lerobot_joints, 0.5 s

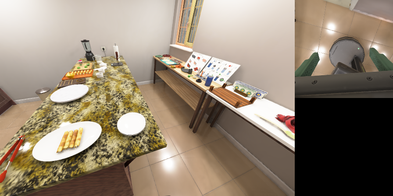R joints 53 8 87 0 80 2, 240 -346 308, 5 -7 -100, -82 -57 0, 110. Torso joints 435. Base. Head 86 36. Camera -163 87 652, 6 81 -59, 100 -7 0
{"j1.pos": 52.9, "j2.pos": 7.8, "j3.pos": 86.5, "j4.pos": -0.1, "j5.pos": 80.4, "j6.pos": 2.4, "grip.pos": 100, "t1.pos": 434.7, "forward.pos": 0.0, "left.pos": 0.0, "turn_left.pos": 0.0, "pan.pos": 85.9, "tilt.pos": 36.0}

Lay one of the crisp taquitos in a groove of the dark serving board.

{"j1.pos": 52.9, "j2.pos": 7.8, "j3.pos": 86.5, "j4.pos": -0.1, "j5.pos": 80.4, "j6.pos": 2.4, "grip.pos": 100, "t1.pos": 434.7, "forward.pos": -145.4, "left.pos": -40.5, "turn_left.pos": 4.2, "pan.pos": 85.8, "tilt.pos": 36.0}
